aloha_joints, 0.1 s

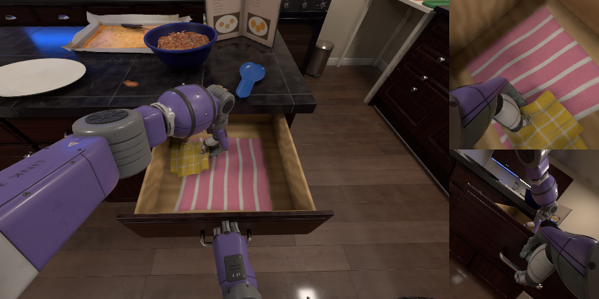R joints 35 29 -93 137 -51 -95 74, 252 4 834, 37 6 -93, 91 14 38, 29, tips 15 25 124, 21 69 125, 4 68 125, -12 69 122. L joints 93 2 -89 41 72 -77 -48, 564 69 787, -1 67 -74, -1 74 67, 6, tips 15 -37 124, 21 -58 126, 3 -57 125, -13 -60 123. Torso joints 439. Base. Head 0 52. Camera 158 0 1316, 62 0 -78, 0 -100 0
[1.631, 0.037, -1.552, 0.715, 1.251, -1.350, -0.832, 0.06, 0.015, -0.037, 0.124, 0.021, -0.058, 0.126, 0.003, -0.057, 0.125, -0.013, -0.060, 0.123, 0.603, 0.513, -1.629, 2.385, -0.893, -1.664, 1.289, 0.30, 0.015, 0.025, 0.124, 0.021, 0.069, 0.125, 0.004, 0.068, 0.125, -0.012, 0.069, 0.122, 0.439, 0.000, 0.000, 0.000, 0.001, 0.899]

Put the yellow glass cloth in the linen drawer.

[1.630, 0.055, -1.534, 0.743, 1.262, -1.341, -0.832, 0.34, 0.015, -0.023, 0.124, 0.021, -0.070, 0.125, 0.004, -0.070, 0.125, -0.013, -0.070, 0.122, 0.603, 0.513, -1.627, 2.385, -0.891, -1.664, 1.288, 0.30, 0.015, 0.025, 0.124, 0.021, 0.069, 0.125, 0.004, 0.069, 0.125, -0.012, 0.070, 0.122, 0.439, 0.000, 0.000, 0.000, 0.000, 0.899]
